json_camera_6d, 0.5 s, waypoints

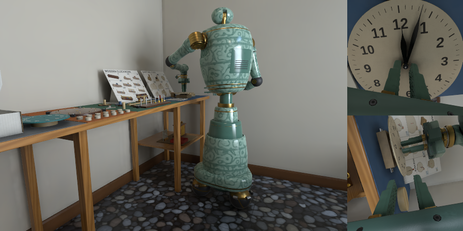R 305 -244 2078, -95 2 30, -7 -99 -14, 30. L 102 -242 2107, 2 99 16, 76 -12 64, 16. Base. Camera 983, -2 -99 -17
{"right": {"position": [0.305, -0.244, 2.078], "rotation": [-0.295, 0.154, -0.943, -0.069, -0.988, -0.140], "gripper": 0.030}, "left": {"position": [0.102, -0.242, 2.107], "rotation": [-0.648, -0.109, 0.754, 0.762, -0.115, 0.638], "gripper": 0.016}, "base": [0.000, 0.000, 0.000]}

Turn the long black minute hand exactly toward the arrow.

{"right": {"position": [0.305, -0.244, 2.078], "rotation": [-0.296, 0.153, -0.943, -0.062, -0.988, -0.141], "gripper": 0.030}, "left": {"position": [0.103, -0.239, 2.107], "rotation": [-0.648, -0.110, 0.754, 0.762, -0.116, 0.637], "gripper": 0.000}, "base": [0.000, 0.000, 0.000]}
